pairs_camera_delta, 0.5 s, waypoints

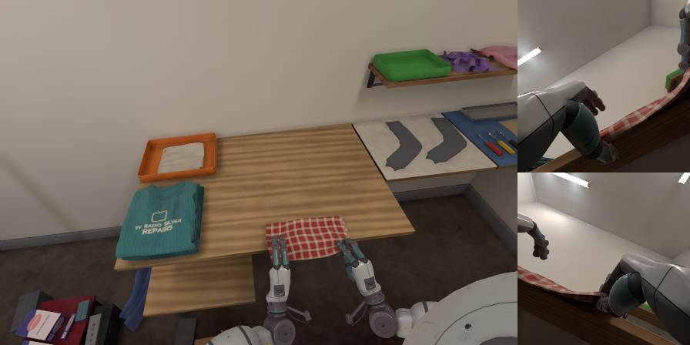R 296 260 941, -32 -59 74, -10 -76 -65, 0, tips 22 45 154, 30 63 155, 6 62 154. L 74 273 951, -2 -64 77, 7 77 64, 84, tips 21 -6 154, 30 -110 155, 5 -110 155. Base. Camera 1660, -6 -71 -71

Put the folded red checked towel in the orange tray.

R: position x=+0 y=+0 z=+0 thumb thumb_x=+4 thumb_y=+41 thumb_z=-20 index index_x=-2 index_y=-28 index_z=-14 middle middle_x=+1 middle_y=-12 middle_z=-7 | L: position x=+0 y=-2 z=-21 rotation rx=+0.1 ry=-0.1 rz=+0.0 grip=+1 thumb thumb_x=+0 thumb_y=+0 thumb_z=+0 index index_x=+0 index_y=+0 index_z=+0 middle middle_x=+0 middle_y=+0 middle_z=+0 | base forward=+0 left=+0 turn_left=+0.0
